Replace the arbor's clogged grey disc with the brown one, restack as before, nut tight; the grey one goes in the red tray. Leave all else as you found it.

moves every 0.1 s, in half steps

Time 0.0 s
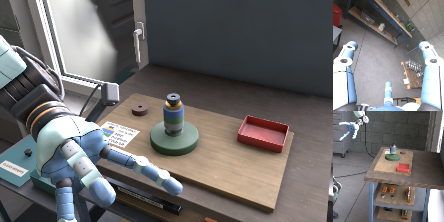C534 R486565299564526428431479431142t500418647i571541647m429541647e422477302

hold
B503498501
B510494505
B521488509
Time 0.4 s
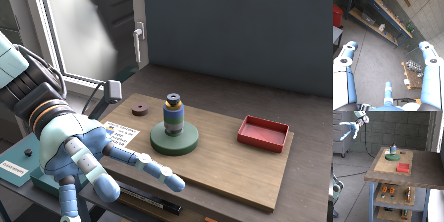C534 R488565300565526429432479430142t500418647i571541647m429541647e423477303

B532482514
B541477518
B547473521
B552470523
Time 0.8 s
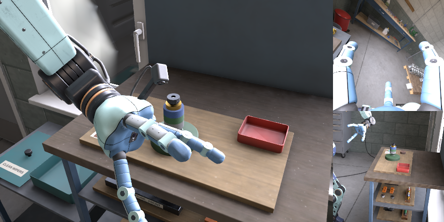C534 R506565314569526432436479426142t500418647i571541647m429541647e439477312

B555468524
B556468525
B555469525
B551472523
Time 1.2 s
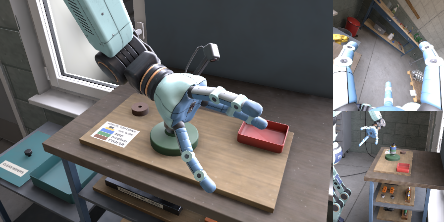C534 R528565333574526438442479422142t500418647i571541647m429541647e461477325

B546474520
B539478517
B530482514
B521488510
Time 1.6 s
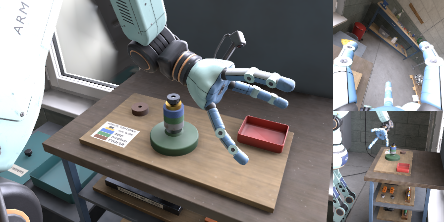C534 R542565346577526441446478419142t500418647i571541647m429541647e476477337

B510494505
hold
hold
hold
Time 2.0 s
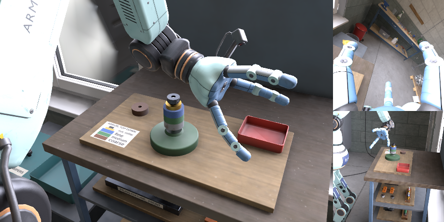C534 R542565347577526442446479419142t500418647i571541647m429541647e478477338

hold
hold
hold
hold
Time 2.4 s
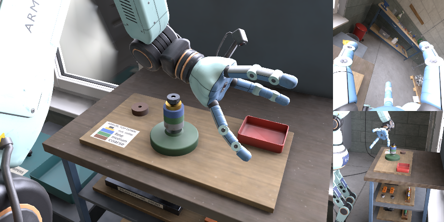C534 R542565347577526442446479419142t500418647i571541647m429541647e478477338

R496502499516506493500t500507500i494497500m506497500
R494504501531514486500t500512500i490494500m510494500
R492504500545524476500t500511500i490494500m510494500
R488506500556530472500t500509499i491495499m509495499
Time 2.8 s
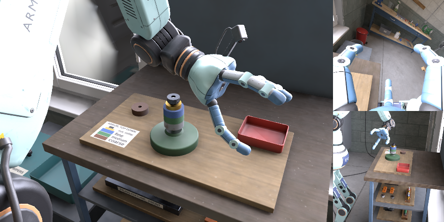C534 R540566347573531440435508425123t500430647i560535647m440535647e477476337

R485508501559532468500t500506500i491495500m509495500
R485506503559536468500t500505500i490495500m510495500
R485506505559536468500t500505500i490494500m510494500
R485506505557538468500t500507500i490494500m510494500
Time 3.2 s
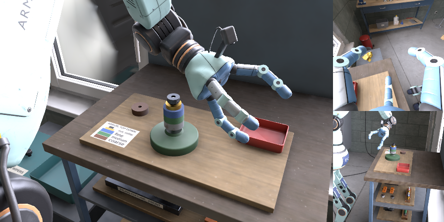C534 R537568348567541438426548453103t500437647i550529647m450529647e477475335

R484506507555540468500t500508500i490494500m510494500
R486508510555542468500t500508500i490494500m510494500
R484508511555542468500t500508500i490494500m510494500
R484506511553544467500t500509500i490494500m510494500
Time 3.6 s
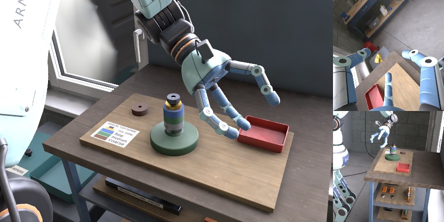C534 R533570350558553438437577508074t500448647i536521647m464521647e476473333

R483504513551546469500t500508500i489494500m511494500
R483504513551548469500t500511500i490494500m510494500
R483506513549550469500t500512500i495497500m505497500
R483506515548550471500t500512500i496498500m504498500
